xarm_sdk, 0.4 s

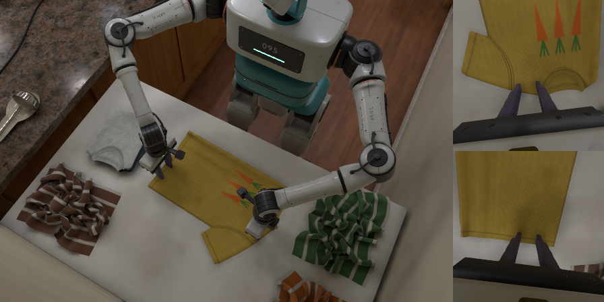R 495 -193 819, 0 0 -100, 100 -6 0, 39. L 519 190 818, 0 0 -100, -100 7 0, 40. Base. Camera 877 272 2121, -38 -22 -90, -49 87 0
right.set_servo_cartesian([494.5, -192.9, 819.0, -179.9, -0.2, 86.5])
right.set_gripper_position(262)
left.set_servo_cartesian([519.1, 190.3, 818.0, 179.8, 0.0, -94.0])
left.set_gripper_position(265)
base.move(0.0, 0.0, 0.0)

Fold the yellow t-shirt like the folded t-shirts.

right.set_servo_cartesian([494.4, -193.1, 815.8, -179.9, -0.2, 86.4])
left.set_servo_cartesian([518.6, 190.3, 816.0, 179.9, 0.0, -94.0])
